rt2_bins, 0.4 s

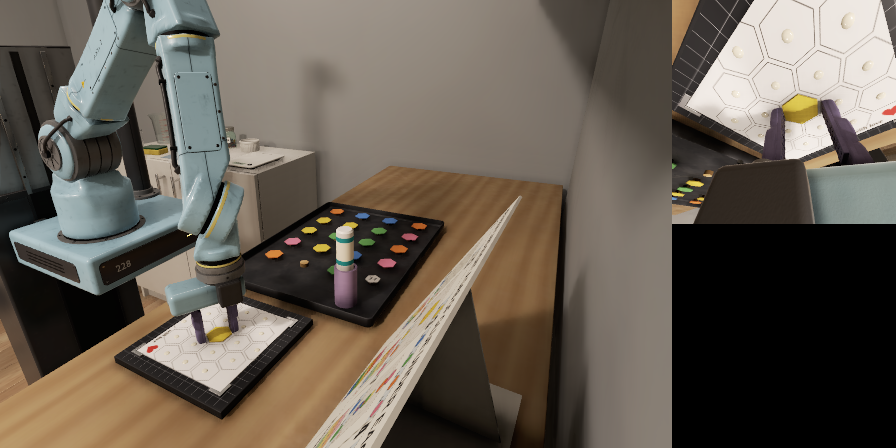R 490 -82 807, 1 0 -100, -50 -86 0, 38. Base. Camera 883 -437 1184, -45 80 -39, 88 48 -2

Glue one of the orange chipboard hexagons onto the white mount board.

0 121 148 147 128 128 128 98 128 128 128
